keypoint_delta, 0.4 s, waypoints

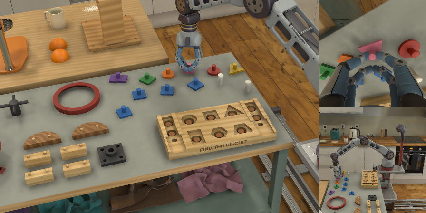R 60 1092 1608, -3 98 -17, 99 0 -15, 9, tips 18 -13 146, 18 12 147, -18 5 144, -18 -6 144. Base. Camera 1126, -3 62 78, 100 5 0

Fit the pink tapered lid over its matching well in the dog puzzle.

R506457483514499496496499504t500513495i500481491m500489494r500510495
